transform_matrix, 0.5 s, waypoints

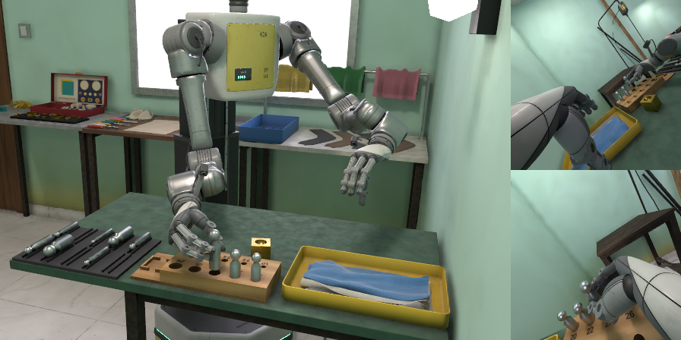R 634 -570 867, 92 15 -36, 17 -99 1, 17, tips 16 37 133, 26 69 135, 7 70 135, -11 47 60. L 716 -213 927, 13 -48 -87, -24 84 -49, 93, tips 10 4 133, 25 -106 136, 6 -106 136, -11 -107 132. Base. Camera 1356 -1152 1303, -69 66 -28, 69 73 2
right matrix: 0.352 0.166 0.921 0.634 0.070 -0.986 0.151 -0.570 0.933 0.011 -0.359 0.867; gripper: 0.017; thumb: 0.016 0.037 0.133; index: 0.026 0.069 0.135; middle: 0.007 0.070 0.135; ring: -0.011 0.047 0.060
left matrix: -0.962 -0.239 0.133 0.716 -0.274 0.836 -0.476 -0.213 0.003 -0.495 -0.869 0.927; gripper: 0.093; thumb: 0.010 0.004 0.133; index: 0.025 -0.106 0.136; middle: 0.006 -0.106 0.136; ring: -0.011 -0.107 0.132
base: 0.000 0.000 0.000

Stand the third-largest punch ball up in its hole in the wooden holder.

right matrix: 0.351 0.166 0.921 0.633 0.076 -0.986 0.149 -0.568 0.933 0.017 -0.359 0.859; gripper: 0.002; thumb: 0.015 0.067 0.120; index: 0.023 0.051 0.128; middle: 0.006 0.055 0.128
left matrix: -0.962 -0.239 0.133 0.716 -0.274 0.836 -0.477 -0.212 0.003 -0.495 -0.869 0.928; gripper: 0.094; thumb: 0.009 0.004 0.134
